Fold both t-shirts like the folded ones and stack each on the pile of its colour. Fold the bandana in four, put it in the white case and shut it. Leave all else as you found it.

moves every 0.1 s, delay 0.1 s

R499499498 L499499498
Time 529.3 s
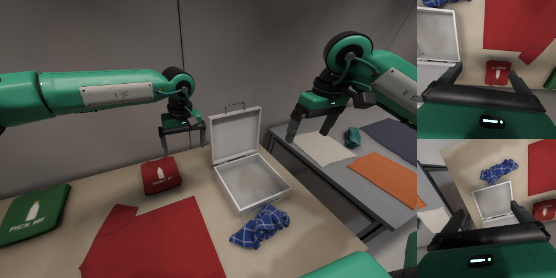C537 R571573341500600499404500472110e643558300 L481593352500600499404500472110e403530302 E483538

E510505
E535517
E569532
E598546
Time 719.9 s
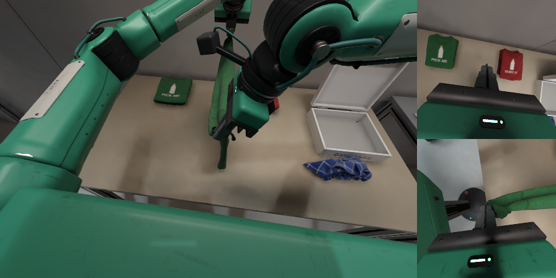C555 R505573299462592499513506599002e618518297 L523573419507585552599500486003e442553343 E508555

hold
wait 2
R505497498 L505496498
R511494497499500499500 L511493497
R520491496499500498500 L519490496501500500500
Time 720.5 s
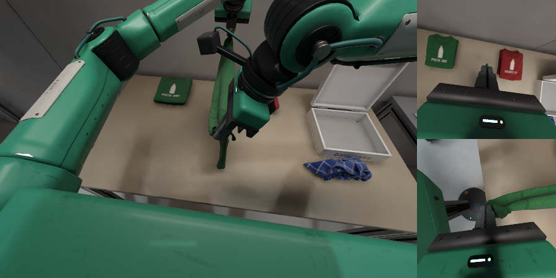C555 R506572299462592499513506599002e619518297 L524573419507585552599500486003e443552343 E508555

R525489495499500497500 L525489495
R528490495499500497500 L527490495
R528493495498500497500 L528491494501501499500
R528496495498499497500 L528494495502501499500
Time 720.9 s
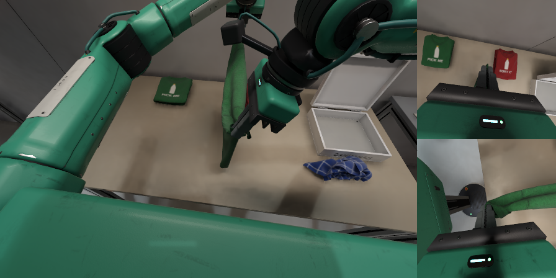C555 R515568298464593498513507599002e627519291 L533569418507585553599500486003e452549342 E508555

R527498495498499496500e520506482 L528497495502500499500
R528500495499500496500e519506480 L528499495502500500500
R528500495499500496500e519507480 L527500495502500500500
R525501495499500497500 L524501495502500499500
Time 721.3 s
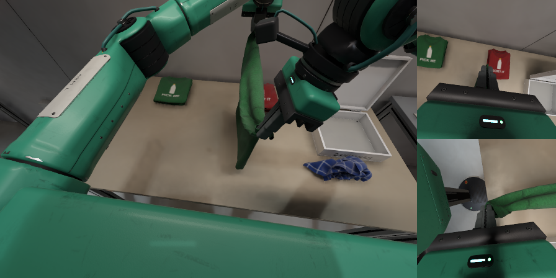C555 R528568296469595495513509599002e635522282 L545568416508583554599500485003e463547340 E508555

R521501496499500497500 L521501495502500499500
R515502497499500497500 L515501497
R509501498 L509500498501500500500
R504501498 L504499498
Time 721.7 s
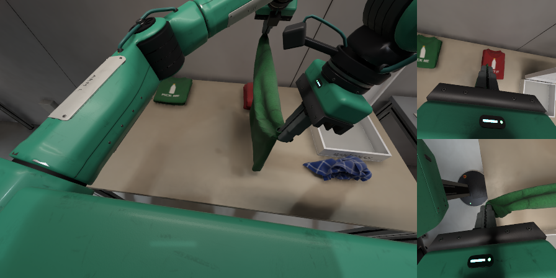C555 R537568295472596494513510599002e641525275 L555569415508582556599500485003e472546337 E508555

L500499498
hold
hold
hold
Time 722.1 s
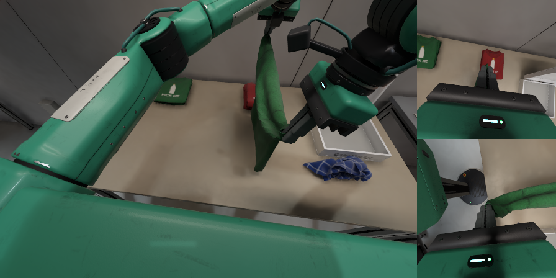C555 R539569294473596494513510599002e642526274 L556569414508582557599500485003e474546336 E508555

hold
hold
hold
hold
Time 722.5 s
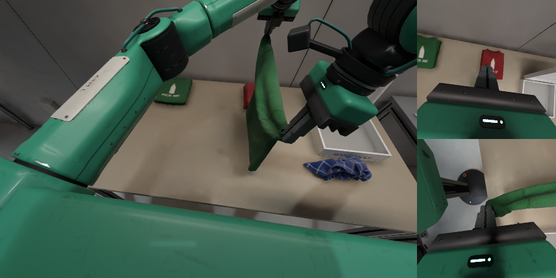C555 R539569294473596494513510599002e642526274 L556569414508582557599500485003e474546336 E508555

hold
hold
hold
hold
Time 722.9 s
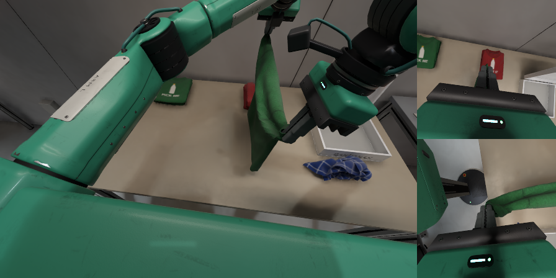C555 R539569294473596494513510599002e642526274 L556569414508582557599500485003e474546336 E508555

hold
hold
hold
hold
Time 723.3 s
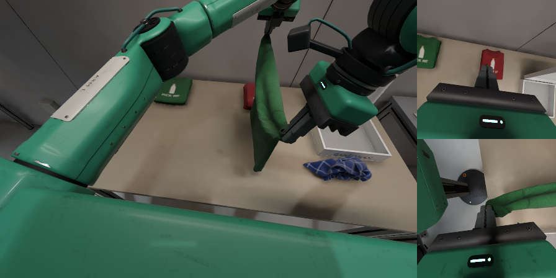C555 R539569294473596494513510599002e642526274 L556569414508582557599500485003e474546336 E508555

hold
hold
hold
hold
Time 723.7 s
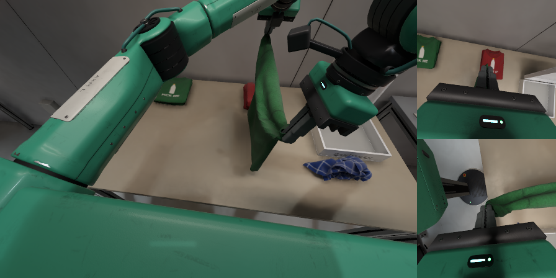C555 R539569294473596494513510599002e642526274 L556569414508582557599500485003e474546336 E508555

hold
hold
hold
hold
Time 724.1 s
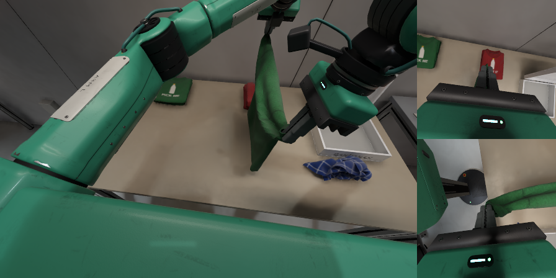C555 R539569294473596494513510599002e642526274 L556569414508582557599500485003e474546336 E508555

hold
hold
hold
hold
R492503499502500500500 L492503501499500500500
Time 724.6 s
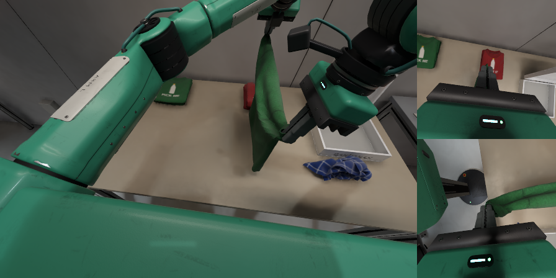C555 R539569294473596494513510599002e642526274 L556569414508582557599500485003e474546336 E508555

R485508499505500500500 L485508503498500500500
R476514500507501500500 L477515505497500500500
R471518501507501501500 L472520506496500500500
R470522501504501502500e481497523 L470523505496500500500
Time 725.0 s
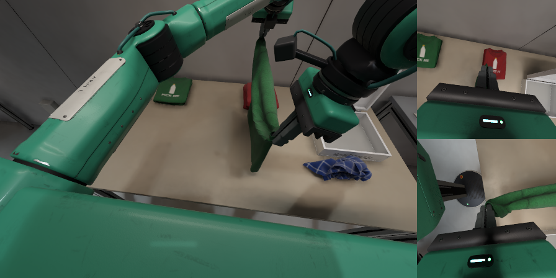C555 R533572295473596500514504599002e638524279 L551572416508583554599500485003e469548338 E508555

R471524502 L471523503497500500500
R472525501501500502500 L472524502498500501500
R473525502 L473525502498500501500
R473525502500500501500 L473526502498500500500
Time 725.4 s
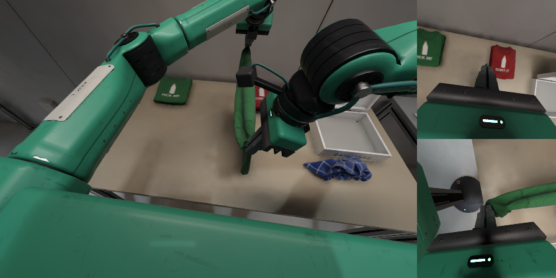C555 R522583296471596504515500599002e630524290 L540583418508586551599500485003e458555341 E508555

R473526502500500501500 L473525502498500500500
R473526502 L472526503
R474526502500500501500e474511523 L473525503498500500500
R474526502500500502500e474512521 L474526502
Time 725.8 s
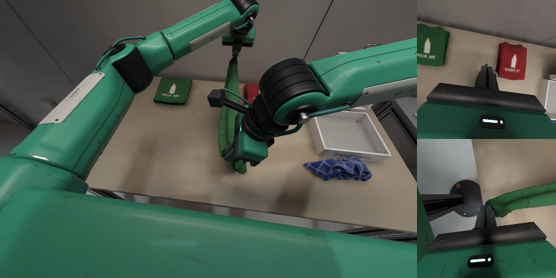C555 R511594297470595504514500599002e618527302 L529594420507587548599500485003e447562343 E508555

R474526502 L474525502499500500500
R475526502 L474526502499500500500
R474526502501500501500 L474526502498500500500
R474526502 L475526503498500500500
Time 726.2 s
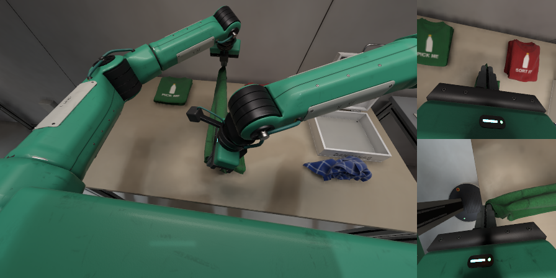C555 R500606299469595504514501599002e606533311 L518606421507588546599500485003e438569343 E508555

R475526502500500501500 L475526502
R475526502500501502500 L475525502499500501500
R475526502e475521512 L474525502498500501500
R475525502e474519510 L474525503497500500500e488516495
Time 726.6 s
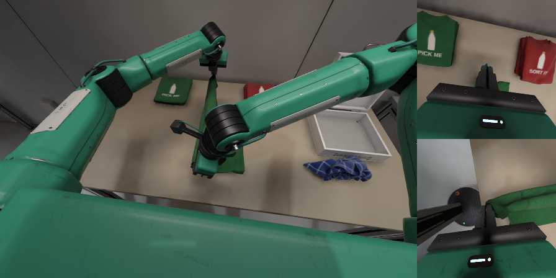C555 R489617300467594504514501599002e594541318 L508617423507589544599500485003e430574341 E508555

R474525502501500502500e476519509 L474525502497500500500
R476522502 L475522502497500500500
R480518501500500502500 L479518502497500501500
R485514500500500502500 L485513501
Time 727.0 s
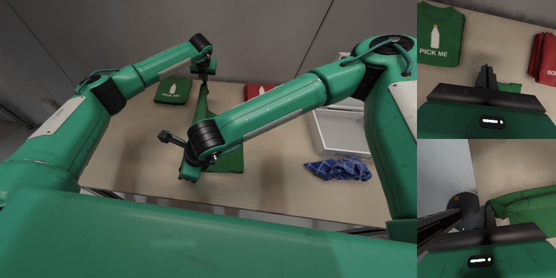C555 R479628302465594505515500599002e583549322 L497628424507591540599499485003e424580340 E508555

R490510500 L491510500498500500500
R496510500 L496509499
R500512499500500499500 L499512499499500501500
R503518498 L503518498499500501500
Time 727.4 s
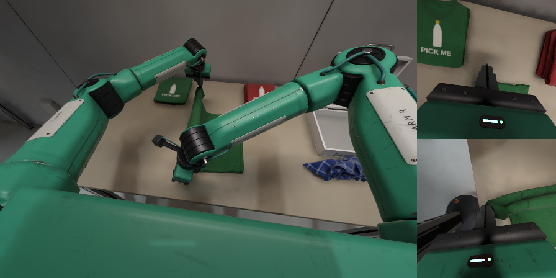C555 R474634303464593505515500599002e579554323 L492634425506593537599499485003e422582339 E508555

R506522498500500498500 L507522498498500500500
R510524498500500498500 L510523498498500500500
R514523497500500498500e506509499 L513522497498500500500
R517521496500500498500 L517520496498500501500
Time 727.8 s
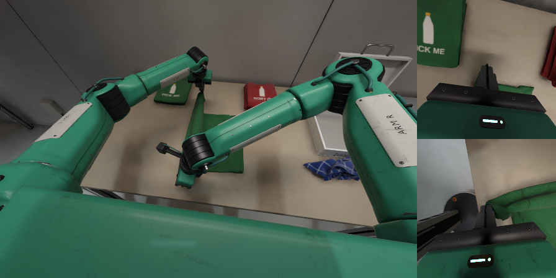C555 R476643302466594505514500599002e579560323 L494643425506594534599499485003e426585338 E508555

R519518496500500498500 L519518496
R520517496500500498500 L520516496499500500500
R521518496499500498500 L520518496499500500500
R521518496 L520518496499500500500
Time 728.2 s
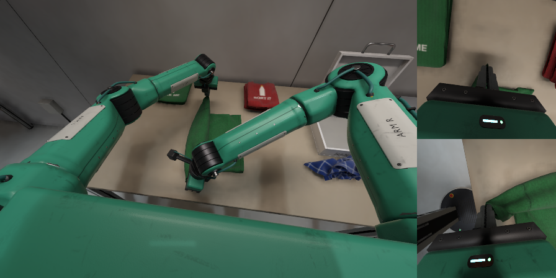C555 R483650301469595504514500599002e583563322 L501650424505595532599500485003e435588338 E508555

R520518496500500498500 L520517496498500500500
R520518496500500498500e511505496 L520516496498500500500
R520517497500500497500e512505496 L520516496498500501500
R519515497e512507495 L518515495
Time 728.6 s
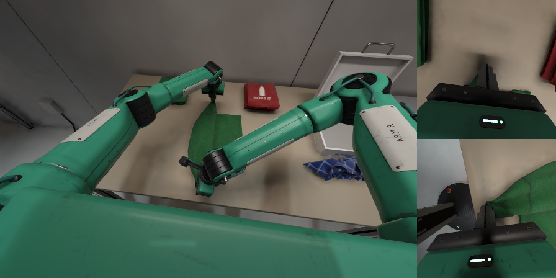C555 R492659300471596504514501599002e588567320 L510659423505596529599499485003e446590337 E508555

R516514496500500498500e510507496 L516513495499500500500
R512509497500500498500e506501498 L511508497498500500500
R508507498 L507506497
R504503499
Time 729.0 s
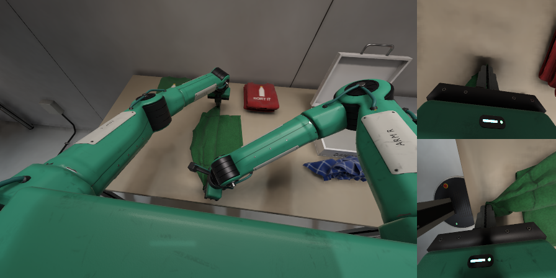C555 R499665299474597504514500599002e592570319 L516665422504596526599500485003e458591335 E508555

L501500498
hold
L499498498
hold
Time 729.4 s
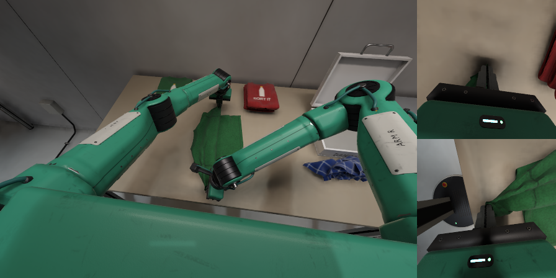C555 R500666299474597504514500599002e593570319 L518666422504596526599500485003e461591334 E508555

hold
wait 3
R500500500 L500498498
hold
hold
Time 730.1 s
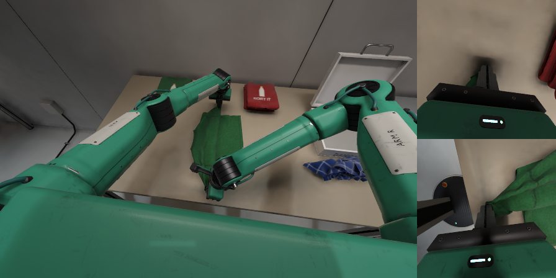C555 R500666299474597504514500599002e593570319 L518666422504596526599500485003e461591334 E508555

hold
R497499499 L496499499
R493499499 L492499499
R488500500500500501500 L488499500
R485500500 L485498501
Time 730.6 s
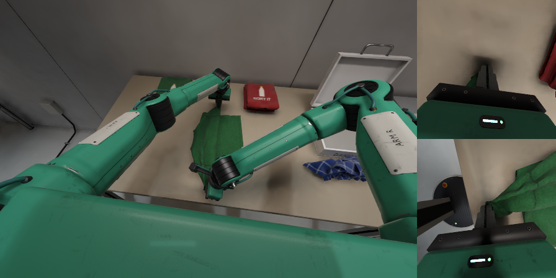C555 R498666299474597504514500599002e591571319 L516666422504596526599500485003e459591335 E508555

R484499500500500502500 L484498501
R484499500 L484498500
R485499501500501502500 L484499500
R484499500e488502503 L484499501
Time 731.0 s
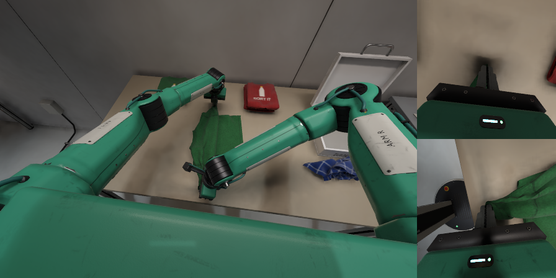C555 R492666300472596503514501599002e588573320 L510666423504596526599500485003e453592336 E508555

R485499500501500502500 L485498501
R487500500 L488498501
R491499500 L490498500
R494499499 L494499499
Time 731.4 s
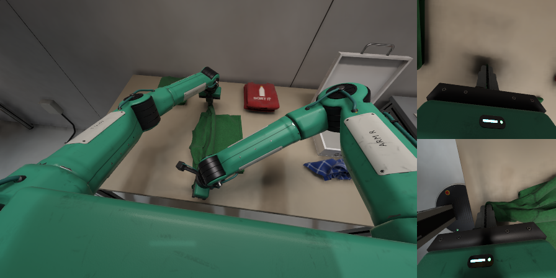C555 R486666300470595504515500599002e583574321 L504666424504596526599500485003e447592336 E508555

L497499499
hold
hold
hold
R500500499
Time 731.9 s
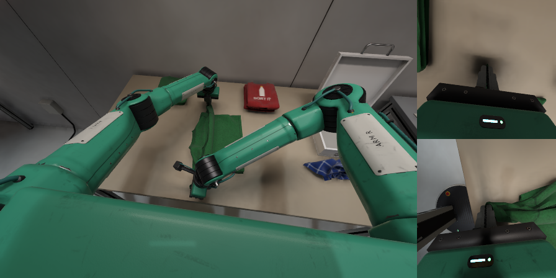C555 R485666300470595504515500599002e582574321 L503666424504596526599500485003e446593336 E508555

hold
R501500499
R501500499
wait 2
R500499498500500501511 L499499499500500500510
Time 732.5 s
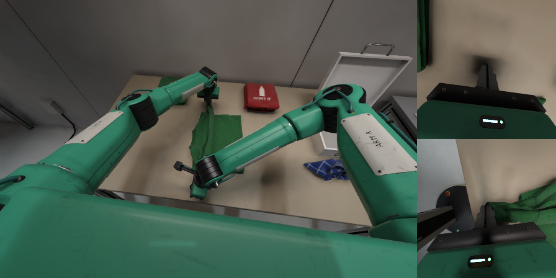C555 R485666300470595504515500599002e582575321 L503666424504596526599500485003e446593336 E508555

R500498497500500501529 L500499499500500500528
R501490496501498499500 L500491500499500500500
R502480496501496497500 L500482501497500500503
R502472497502492495503e492468506 L498474502495500501500
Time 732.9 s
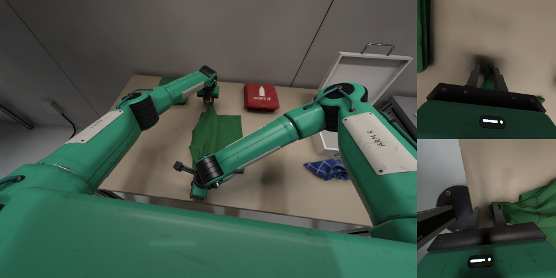C555 R485663299471595504513499599031e582574321 L502664425504597525599500485035e446592336 E508555

R501471499503488493500e487461507 L497472500494500501500
R499476503503486492500e482462506 L494474495494500500500
R497483508503485492500 L490481490494500499500
R495487513503485492500 L487486486495500498500
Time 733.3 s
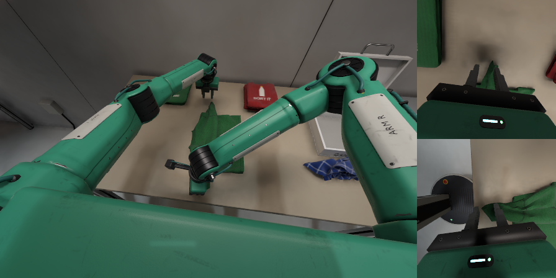C555 R485653301479598504495495600034e576559324 L501654425503599516599499485035e448586339 E508555

R495488515503485492500 L486487483495500497500
R494490518503484492500 L486489480495500497500
R494492519502484492500 L486490480495501497500
R494493520502485492500 L486492479495501497500
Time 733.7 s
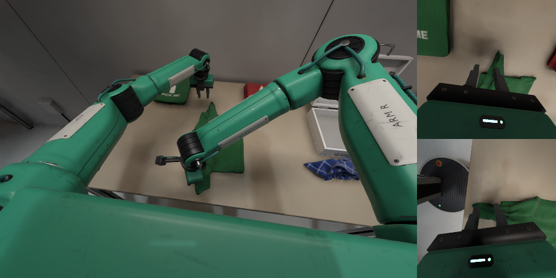C555 R483648308490599504471493596034e568549324 L495649418507599509599494485035e436586339 E508555

R494494521502485492500 L486493478495500496500
R493495522502484492500 L486494477496500496500
R494496522501484492500 L486495478496500496500
R495497520501484493500 L489496478496500496500
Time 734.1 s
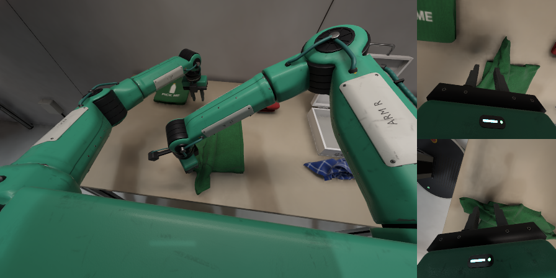C555 R480646317501600505450497586034e561546324 L489646409512599503598488485035e422588337 E508555

R495498520501484493500 L491498479495500496500
R496499519500484492500 L492499479495501496500
R496499518499485492500 L493499480496501496500
R496501517499485492500 L494501480496500496500
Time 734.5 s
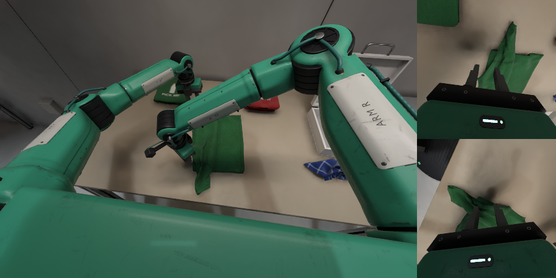C555 R478646326511599505431504572034e554545324 L484646401518598497597481486035e412591334 E508555

R497502517499484492500 L494501481496500496500
R497503517499484492500e485512499 L494503480495501496500
R497504517498485492500e486518499 L494504480496501496500
R497505517497485492500e486520499 L495505480496500496500
